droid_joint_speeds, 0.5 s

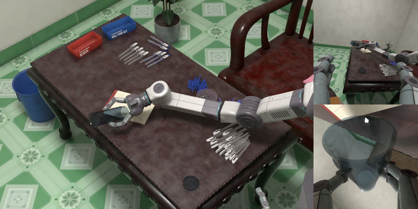R joints 69 18 13 40 -105 41 -21, 967 -420 77, 91 30 -28, -41 76 -51, 50, tips 0 -36 145, 12 30 147, -12 32 146. L joints 4 41 7 144 -89 38 -125, 496 98 256, 54 -83 -10, -82 -55 13, 126, tips 0 75 145, 12 -74 147, -12 -74 147. Torso joints 38. Camera 651 763 1412, 7 -68 -73, -100 -4 -6

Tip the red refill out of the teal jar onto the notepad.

[-0.01, -0.01, 0.03, 0.00, 0.04, 0.00, -0.04, 0.72, 0.000, 0.000, 0.000, 0.000, 0.000, 0.000, 0.000, 0.000, 0.000, 0.00, 0.00, 0.00, 0.00, 0.00, 0.00, 0.00, 0.00, 0.000, 0.000, 0.000, 0.000, 0.000, 0.000, 0.000, 0.000, 0.000, 0.000]
